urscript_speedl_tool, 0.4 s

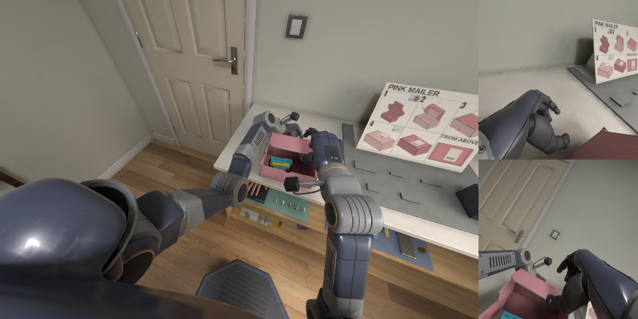R 194 339 338, -4 68 73, 17 -71 68, 30, tips 15 16 125, 15 78 125, 6 43 74, -10 41 66, -21 39 60. L 283 521 536, 59 74 -32, -48 0 -88, 27, tips 15 -18 124, 15 -75 126, 7 -44 74, -10 -41 66, -21 -39 59. Base. Head 22 50. Camera 587, 0 77 64, 100 0 0

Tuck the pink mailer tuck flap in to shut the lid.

speedl(in_tool([-0.003, 0.099, 0.046, 0.71, -0.01, 0.14]), a=5) # right
rq_move(176) # right
set_thumb([0.000, 0.000, 0.000]) # right
set_index([0.000, 0.000, 0.000]) # right
set_middle([0.000, 0.000, 0.000]) # right
set_ring([0.000, 0.000, 0.000]) # right
set_little([0.000, 0.000, 0.000]) # right
speedl(in_tool([-0.001, -0.001, 0.000, 0.00, 0.00, 0.00]), a=5) # left
rq_move(184) # left
set_thumb([0.000, 0.000, 0.000]) # left
set_index([0.000, 0.000, 0.000]) # left
set_middle([0.000, 0.000, 0.000]) # left
set_ring([0.000, 0.000, 0.000]) # left
set_little([0.000, 0.000, 0.000]) # left
set_base([0.000, 0.000, 0.000])
set_head([0.00, 0.00])
